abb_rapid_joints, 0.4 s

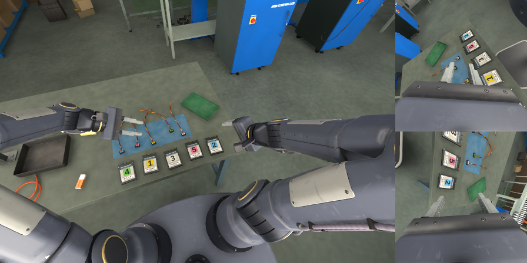R joints 61 -13 34 146 65 23 -22, 339 -240 205, 59 25 -77, 71 30 64, 81. L joints 11 30 6 104 37 55 26, 459 94 213, 2 -79 -61, -82 33 -46, 33. Torso joints 493. Camera 40 -19 744, 53 -16 -83, -28 -96 0
T_ROB_R: MoveAbsJ [60.9,-12.7,33.7,145.9,65.4,22.8,-22.3], vmax, fine, tool0;
T_ROB_R: g_MoveTo 81.0;
T_ROB_L: MoveAbsJ [10.9,30.2,5.7,103.6,36.9,54.7,25.8], vmax, fine, tool0;
T_ROB_L: g_MoveTo 33.5;
Set_torso [493.0];

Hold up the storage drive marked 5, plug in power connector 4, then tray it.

T_ROB_R: MoveAbsJ [52.9,-0.8,45.2,147.0,64.2,0.1,-33.4], vmax, fine, tool0;
T_ROB_L: MoveAbsJ [0.8,39.2,3.7,93.5,25.3,52.9,28.7], vmax, fine, tool0;
